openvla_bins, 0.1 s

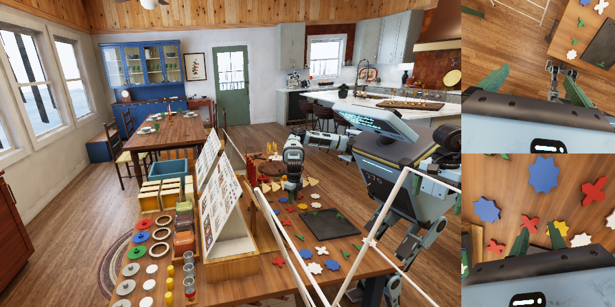R 341 256 1301, 7 93 35, 72 -29 63, 39. L 648 149 756, 6 94 35, -31 -31 90, 110. Base. Camera 763, -6 -94 -35

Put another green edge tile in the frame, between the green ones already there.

111 126 137 127 117 123 90 128 128 128 128 128 128 255 128 128 128
